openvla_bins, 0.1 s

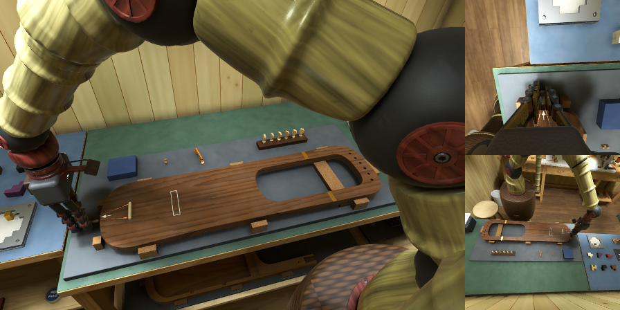R -361 157 660, 0 73 68, -25 -66 71, 13. Camera 622, 0 -73 -68

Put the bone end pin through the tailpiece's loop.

129 128 128 129 128 128 0
